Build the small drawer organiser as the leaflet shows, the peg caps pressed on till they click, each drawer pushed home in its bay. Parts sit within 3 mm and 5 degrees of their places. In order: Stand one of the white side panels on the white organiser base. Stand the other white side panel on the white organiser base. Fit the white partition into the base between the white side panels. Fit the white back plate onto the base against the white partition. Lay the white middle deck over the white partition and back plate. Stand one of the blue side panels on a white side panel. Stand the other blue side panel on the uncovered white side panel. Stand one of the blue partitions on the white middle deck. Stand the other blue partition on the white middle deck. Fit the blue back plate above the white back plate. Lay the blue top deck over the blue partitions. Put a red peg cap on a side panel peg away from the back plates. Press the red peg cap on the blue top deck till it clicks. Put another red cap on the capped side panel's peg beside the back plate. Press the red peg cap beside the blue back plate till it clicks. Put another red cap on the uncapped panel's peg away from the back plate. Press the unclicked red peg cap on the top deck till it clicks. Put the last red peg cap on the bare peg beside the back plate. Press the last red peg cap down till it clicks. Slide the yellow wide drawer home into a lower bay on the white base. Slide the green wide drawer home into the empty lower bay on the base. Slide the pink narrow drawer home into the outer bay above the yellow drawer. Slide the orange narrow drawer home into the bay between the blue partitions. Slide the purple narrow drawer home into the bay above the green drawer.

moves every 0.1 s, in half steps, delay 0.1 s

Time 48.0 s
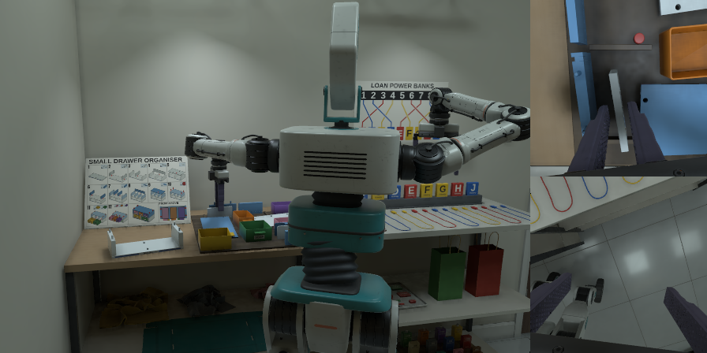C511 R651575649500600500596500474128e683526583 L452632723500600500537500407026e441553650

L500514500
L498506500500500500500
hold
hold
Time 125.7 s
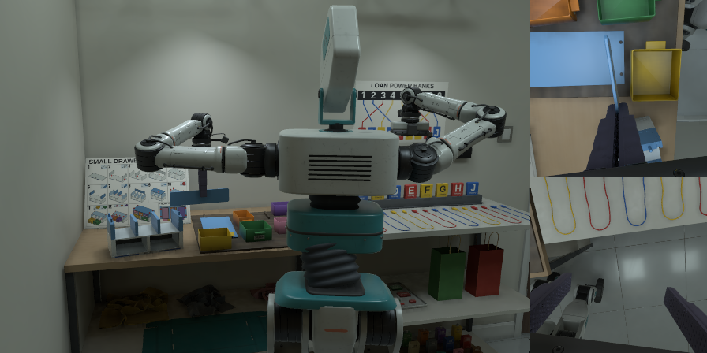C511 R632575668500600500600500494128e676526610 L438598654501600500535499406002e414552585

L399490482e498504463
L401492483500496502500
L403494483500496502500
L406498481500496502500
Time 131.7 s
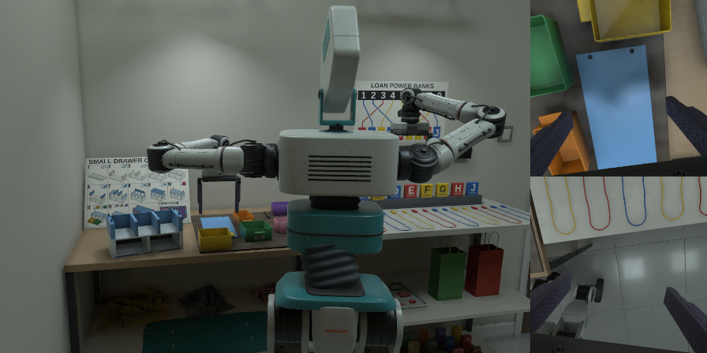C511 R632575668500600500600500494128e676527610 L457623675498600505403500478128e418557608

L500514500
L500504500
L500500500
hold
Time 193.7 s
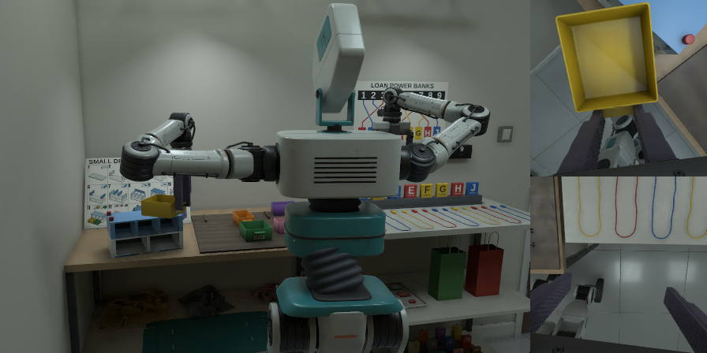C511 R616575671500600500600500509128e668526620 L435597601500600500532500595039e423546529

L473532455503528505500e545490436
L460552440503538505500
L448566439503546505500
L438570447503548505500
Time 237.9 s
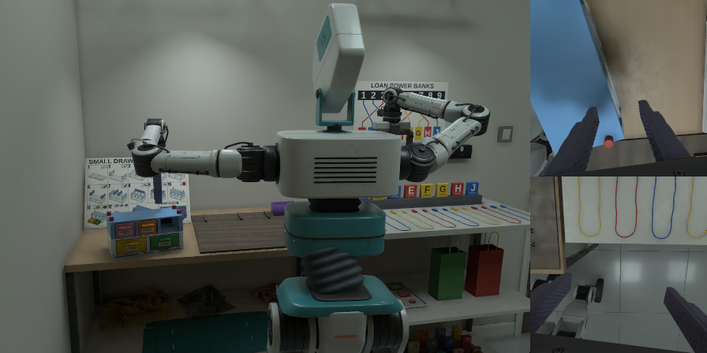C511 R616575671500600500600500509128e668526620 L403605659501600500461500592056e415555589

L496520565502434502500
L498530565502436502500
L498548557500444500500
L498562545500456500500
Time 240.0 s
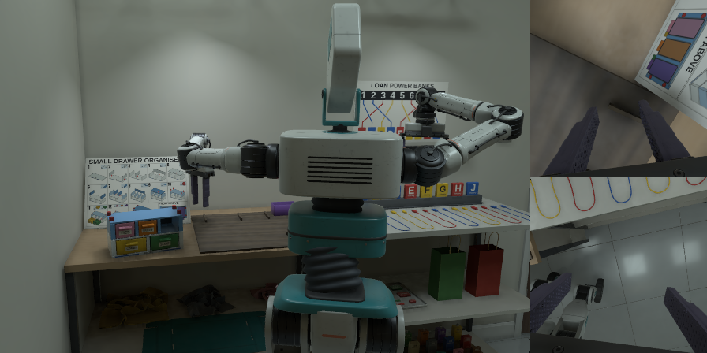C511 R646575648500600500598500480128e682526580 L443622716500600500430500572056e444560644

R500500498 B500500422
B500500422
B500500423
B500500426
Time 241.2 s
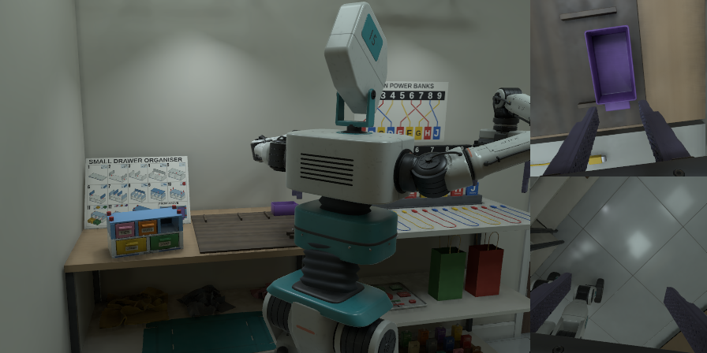C511 R677575586500600500574500433128e675526513 L539622749500600500477500597056e500560686

hold
hold
hold
R500500498
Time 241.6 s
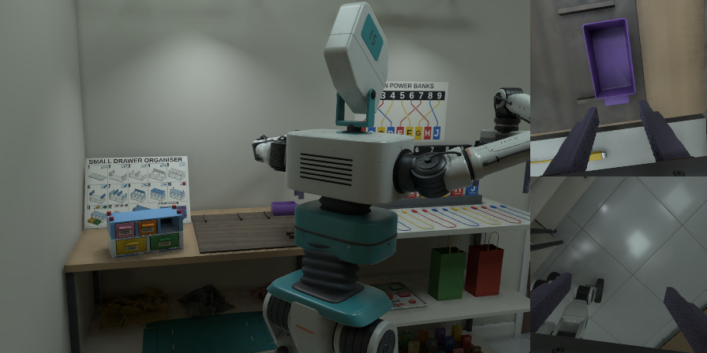C511 R677575586500600500574500432128e675526513 L539622750500600500478500597056e500560686

hold
hold
L500498500
L500496498
L500508498
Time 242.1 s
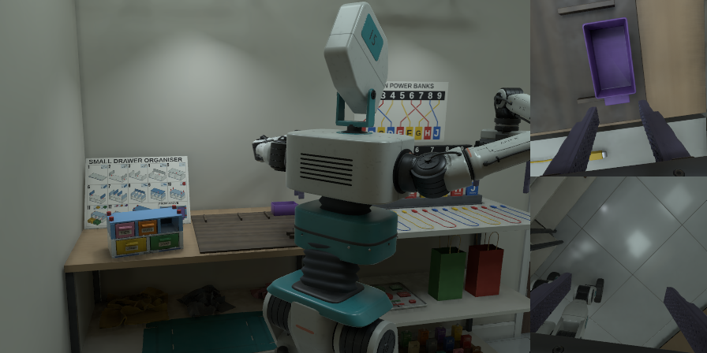C511 R677575586500600500574500432128e675526513 L539621749500600500478500597056e499559686

L500520500
L500516500
L502506500
hold
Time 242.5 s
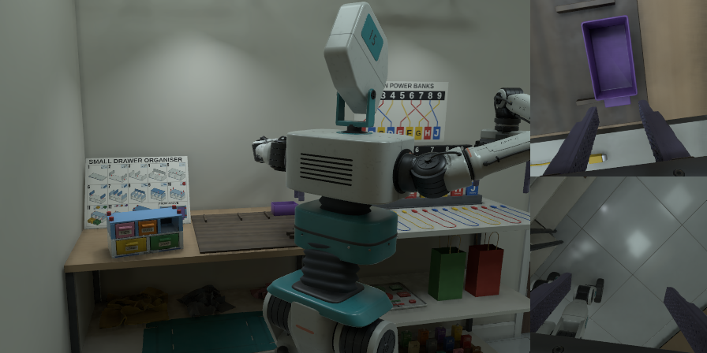C511 R677575586500600500574500432128e675526513 L539624749500600500478500597056e499560686

hold
L500510500
L500522500
L500532500
L500536500
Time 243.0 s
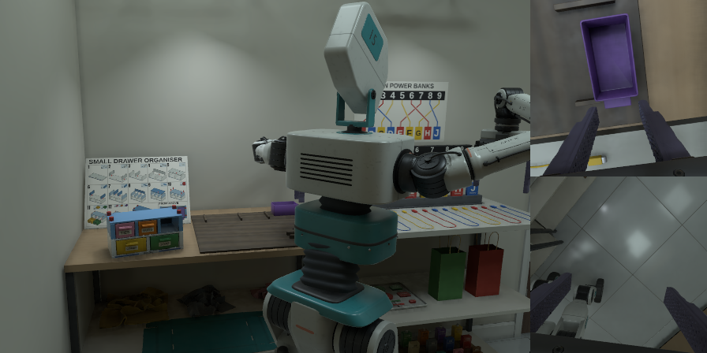C511 R677575586500600500574500432128e675526513 L539627749500600500478500597056e500562685

L498532500
L500526500500502500460
L500514500500502500460
L500504500500500500460
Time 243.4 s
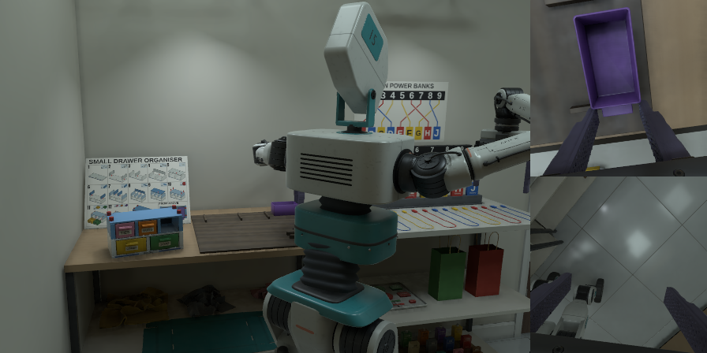C511 R677575586500600500574500432128e675526513 L539634749500600500478500598056e500564685

hold
L500500500500500500461
hold
L500496500
L500484500
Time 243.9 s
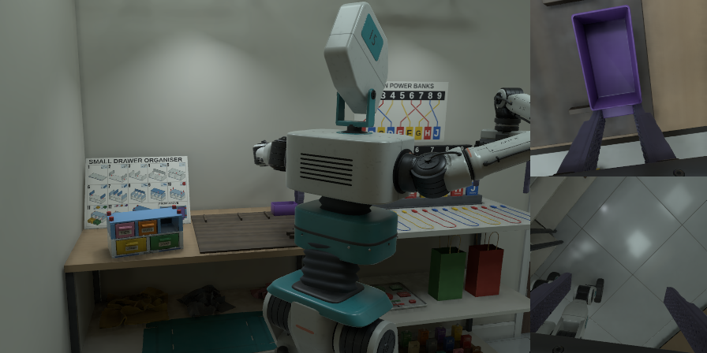C511 R677575586500600500574500432128e675526513 L539634749500600500478500598039e500564685

L498466498500502500500
L492448482500514500500
L483436466500530500500
L473432445500546500500
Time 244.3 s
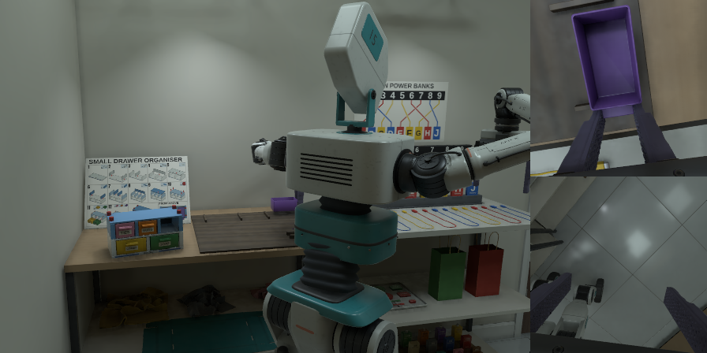C511 R677575586500600500574500432128e675526513 L539627748500600500483500598039e497562685

L468434432498556500500
L465434425498562502500
L463434424498564502500
L463434424498564502500
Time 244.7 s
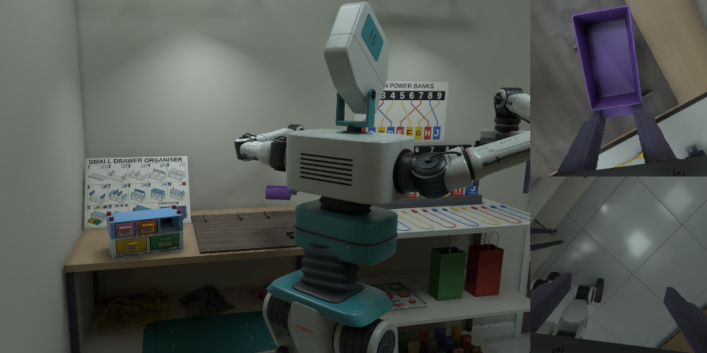C511 R677575586500600500574500432128e675526513 L531611732500600501528499596039e477556678

L465434425498562500500
L468442432498558500500
L472452441496550501500
L480476459496536501500
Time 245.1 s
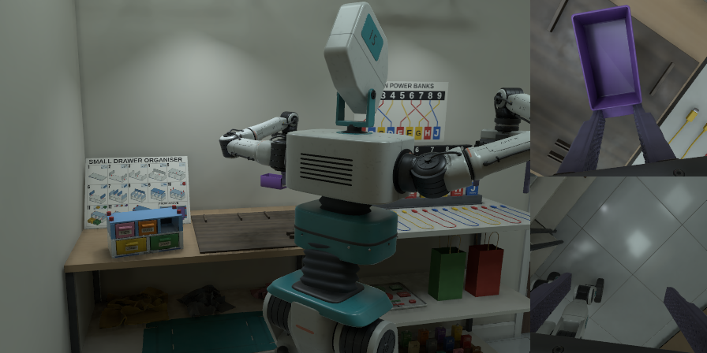C511 R677575586500600500574500432128e675526513 L524599719500600502563498577039e469554672

L491498477498520502500
L496504491500508500500
L498502498500502500500
hold
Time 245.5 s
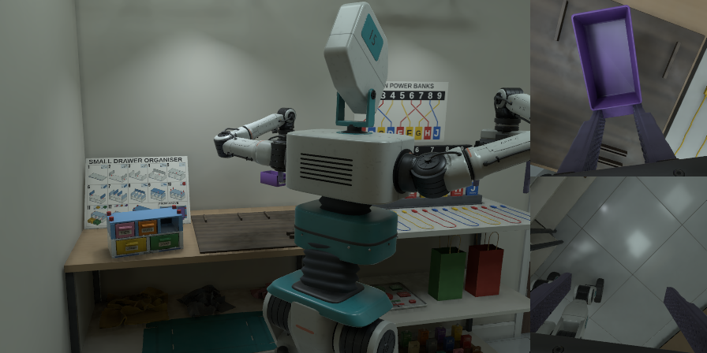C511 R677575586500600500574500432128e675526513 L521596713500600500576500564039e465553669

hold
hold
B500500501
B497500507
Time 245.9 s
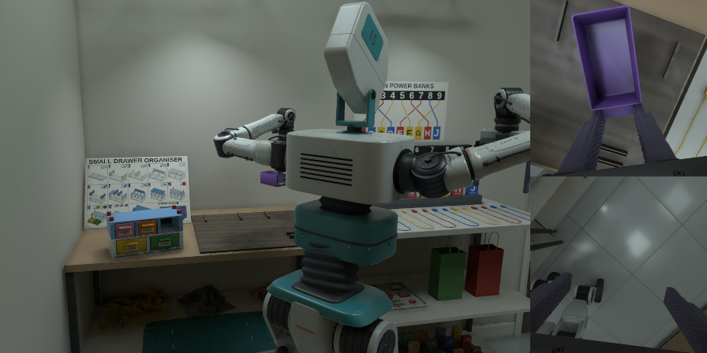C511 R677575586500600500574500432128e675526513 L521596712500600500576500565039e465553669

B492500518
B486500532
R496498501 L496500499 B481499544
L496500499 B476499554
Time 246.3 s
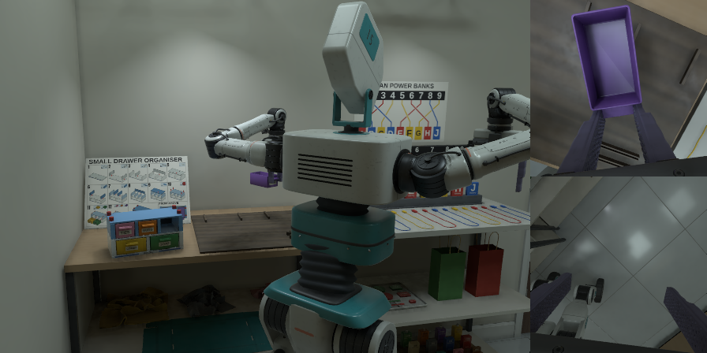C511 R671575593500600500579500439128e675526520 L504596705500600500570500571039e452553657

B473498563
R500500500 L498498498 B471498570
L498498498 B469498573
B468498574
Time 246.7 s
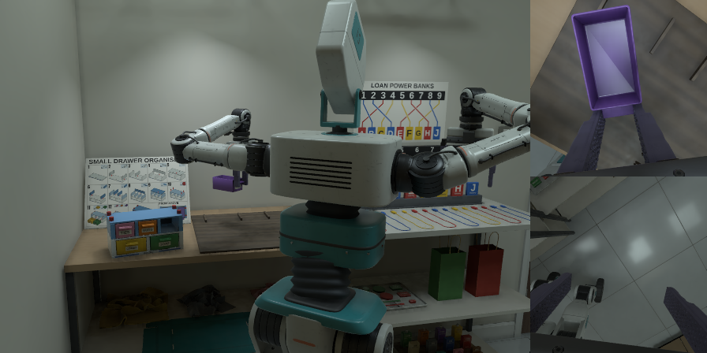C511 R654575607500600500590500457128e673526537 L467596682500600500554500584039e426553624

B468498573
B470498570
L500500500 B473498564
B477498556
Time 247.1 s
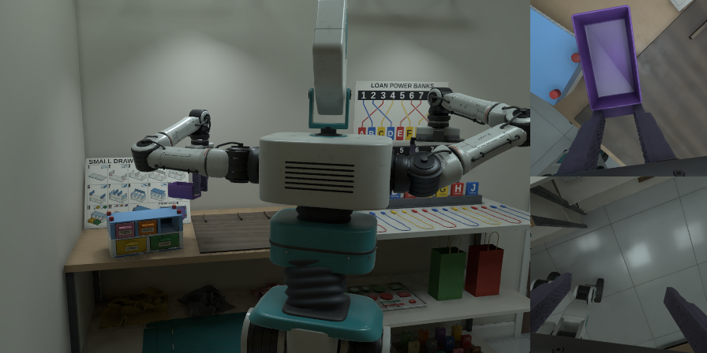C511 R636575616500600500597500475128e668526549 L438596654500600500537500593039e411553594

L502500500 B481499546
B485500534
R502500500 L502500502 B491500521
R502500498 B496500509
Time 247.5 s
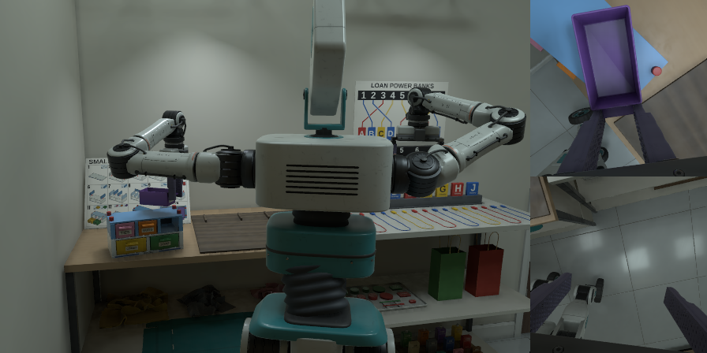C511 R622575620500600500599500488128e663526560 L422596632500600500525500597039e402553564

L503500505
hold
R500500500
L500500500
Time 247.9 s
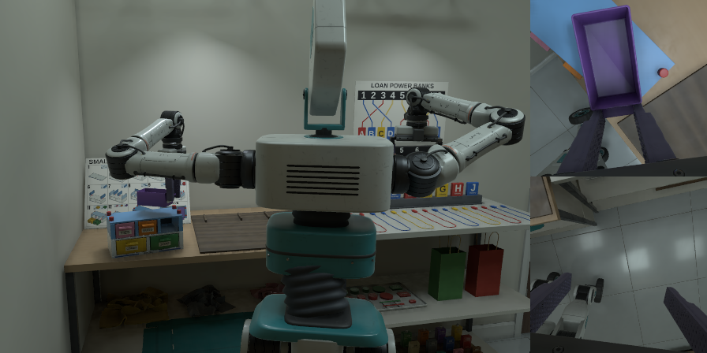C511 R622575621500600500599500488128e663526560 L422596632500600500524500597039e402553564

hold
hold
L502496490500508500500
L503492476500518502500
L506494454502536502500
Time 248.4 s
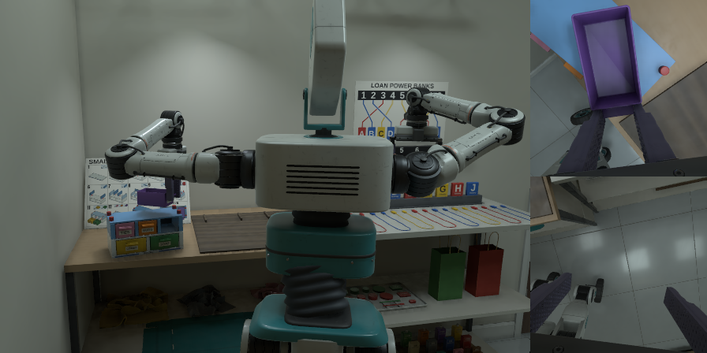C511 R622575621500600500599500488128e663526560 L422595630499600500531500595039e401553562

L510502435502552502500
L512506425502560502500
L513506421501562504500
L515506421502564502500
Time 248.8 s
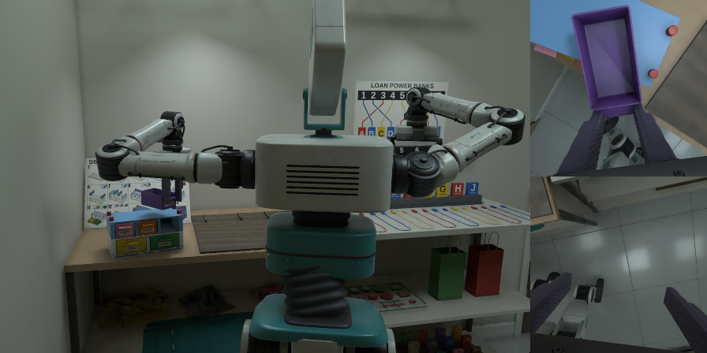C511 R622575621500600500599500488128e663526560 L424596617497600503563500578039e400551551

L515508421502564502500e505500411
L514508427502560500500
L512512435502552500500
L509534451502540500500
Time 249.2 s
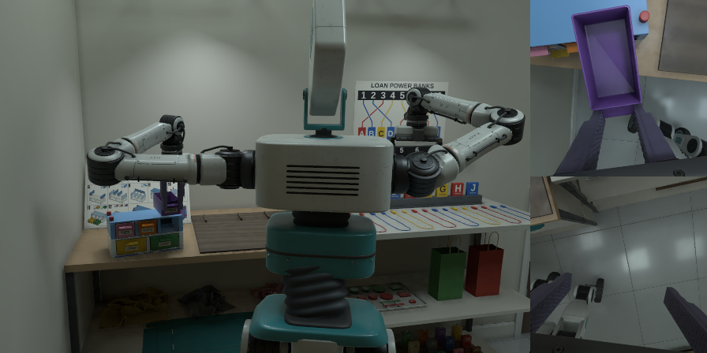C511 R622575621500600500599500488128e663526560 L427598598497600507593500537039e402551527

L507560467502528500500
L504574480500516500500
L502576490500508500500e509498479
L501564496e504502491
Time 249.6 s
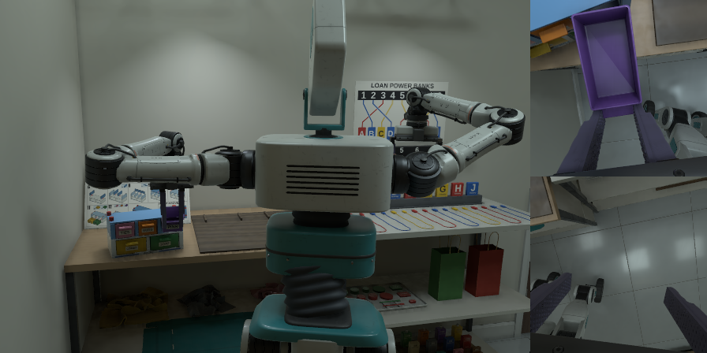C511 R622575621500600500599500488128e663526560 L429611593498600507597500523039e404550518

L500546498e502502492
L500522500
hold
hold
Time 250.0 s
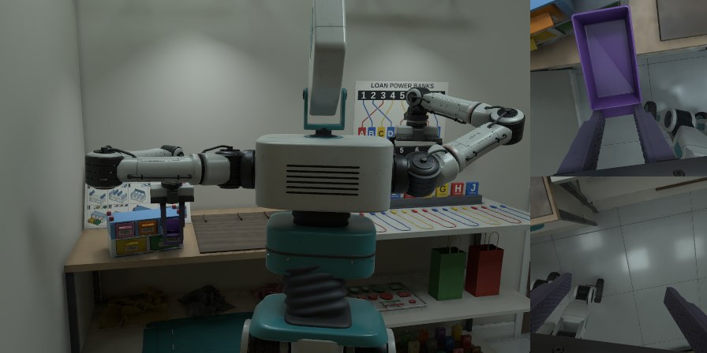C511 R622575621500600500599500488128e663526560 L429620593498600508597500523039e405550517

L495500505500502500500
L492502508
L494504511
L494504511500502500500
L495504511
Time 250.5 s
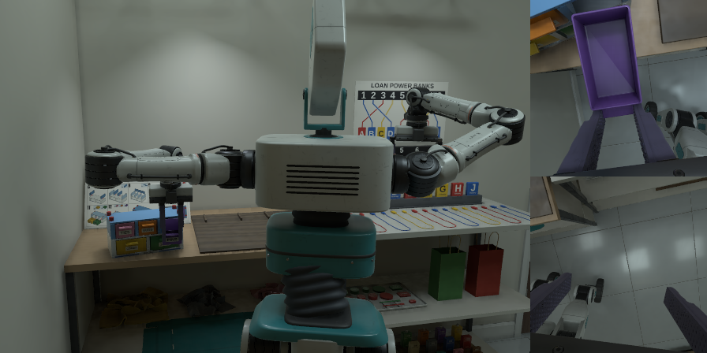C511 R622575621500600500599500488128e663526560 L427620595498600507598500522039e404550519

L495504511502500500500
L495504511
L496502509
L495500505
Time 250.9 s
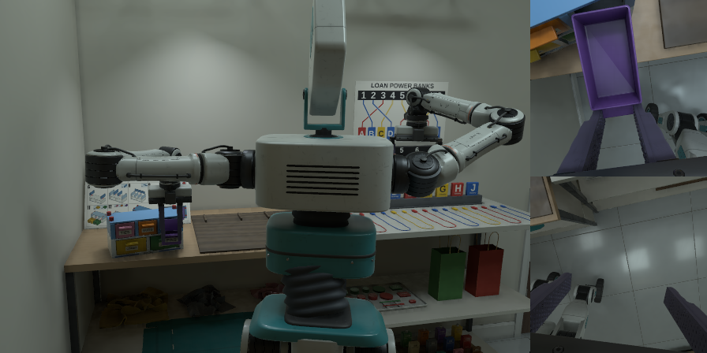C511 R622575621500600500599500488128e663526560 L426621597498600508598500521039e403550521

L494498501500496500500
L503500505500488500500
L514500511500480500500
L515498516498482500500
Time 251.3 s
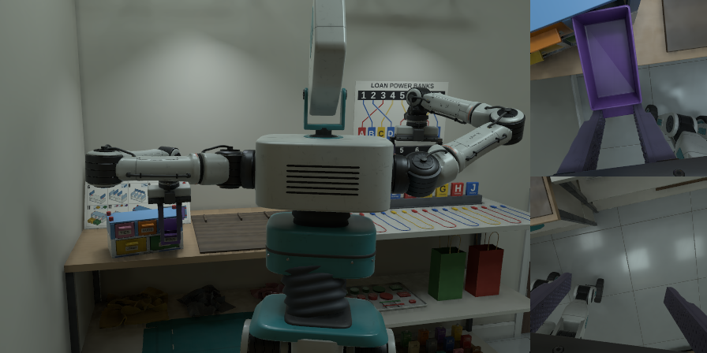C511 R622575620500600500599500488128e663526560 L427621598498600508596500527039e403550523

L507496514498488500500
L503498507
L502500502
hold
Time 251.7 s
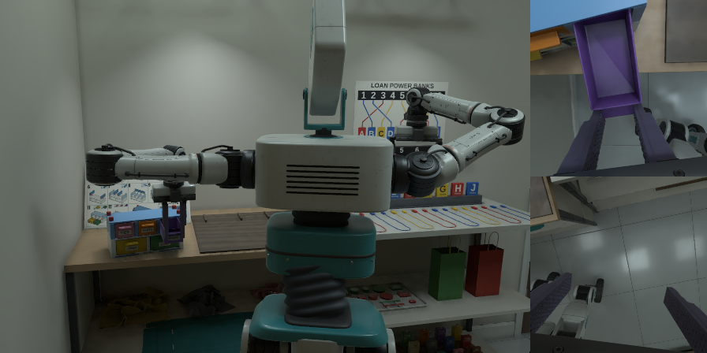C511 R622575621500600500599500488128e663526560 L428621601497600507594500534039e402550527

hold
L500496510497496497500
L497490522493492496500
L494490538492492498500
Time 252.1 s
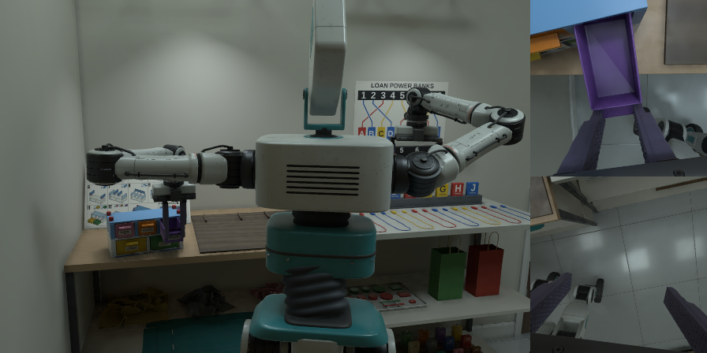C511 R622575620500600500599500488128e663526560 L428620603499600504593500537039e401550531

L488492546492492498500
L479494559
L473496568
L472498563
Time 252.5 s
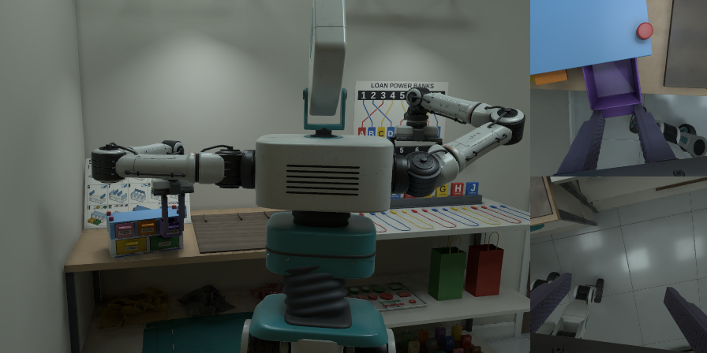C511 R622575621500600500599500488128e663526560 L424618615500600500592500540039e399552544

L476500554
L482500537
L489500522
hold
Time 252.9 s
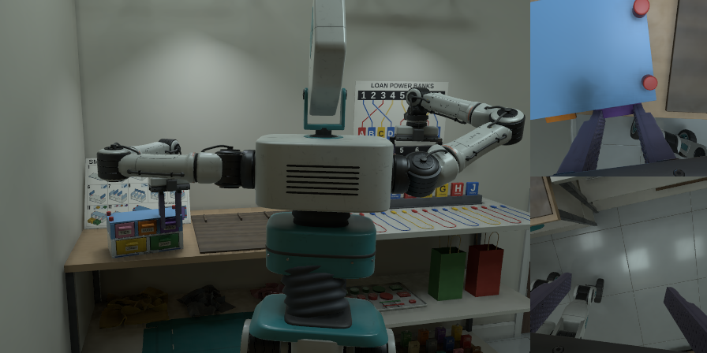C511 R622575621500600500599500488128e663526560 L420619624500600500592500540039e400553552

L499500504
hold
L500500500
L500500500500500500513
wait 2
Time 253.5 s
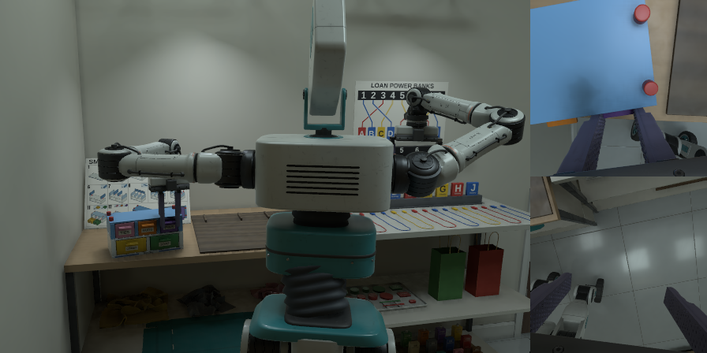C511 R622575621500600500599500488128e663526560 L420619625500600500592500540039e400553552

hold
hold
hold
L501498496
L505488487
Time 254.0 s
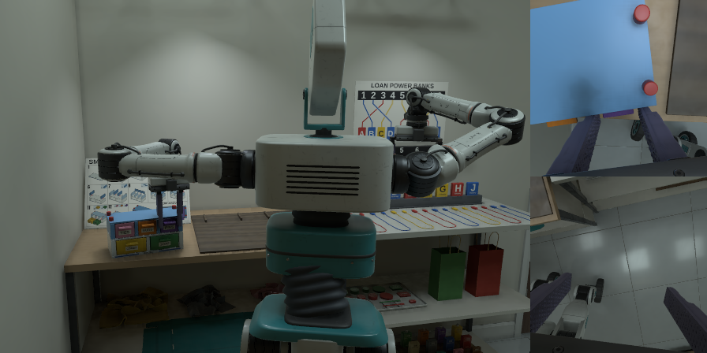C511 R622575621500600500599500488128e663526560 L420619624500600500592500540052e400553552

L511474476
L516450463
L522430454
L523422450e497506475
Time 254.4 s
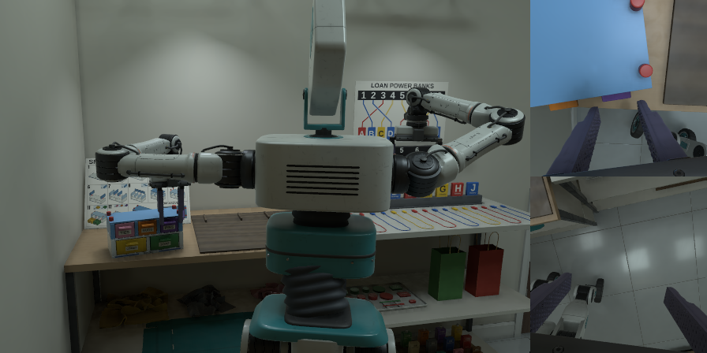C511 R622575621500600500599500488128e663526560 L423610618499600501592500540052e399552546

L523424452
L517438461
L512458472
L507478487
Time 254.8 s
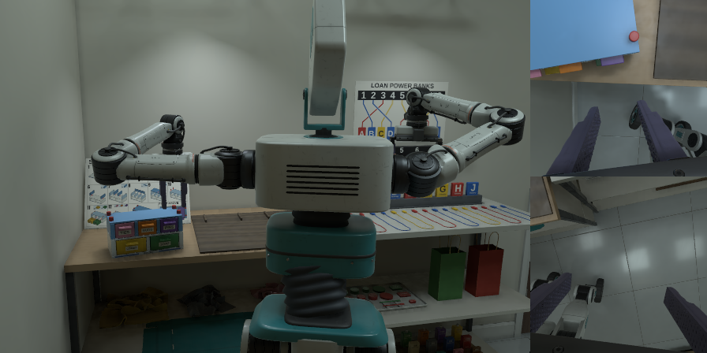C511 R622575621500600500599500488128e663526560 L427596609499600501592500540052e399553543

hold
L500500500
hold
hold
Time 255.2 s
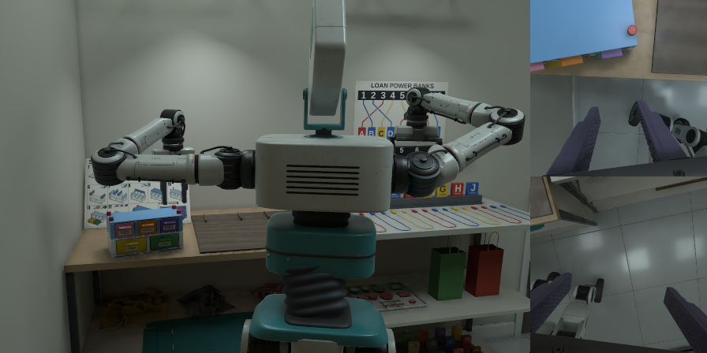C511 R622575621500600500599500488128e663526560 L427594608500600501592500540052e399553543

hold
hold
hold
hold
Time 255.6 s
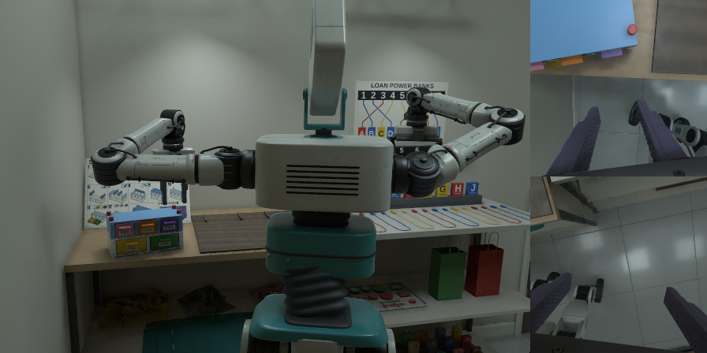C511 R622575621500600500599500488128e663526560 L427594608500600500592500540052e399553543

hold
hold
hold
hold
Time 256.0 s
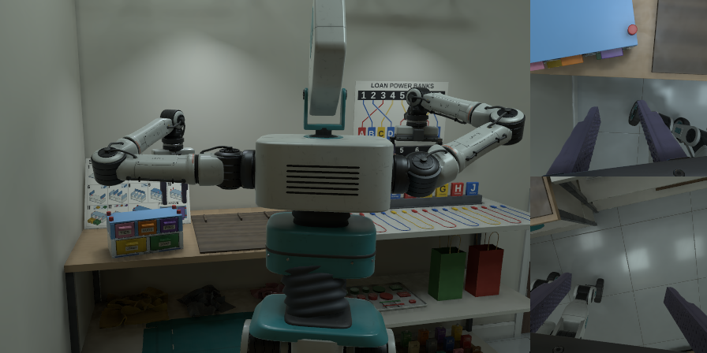C511 R622575621500600500599500488128e663526560 L427594608500600500592500540052e399553543

done
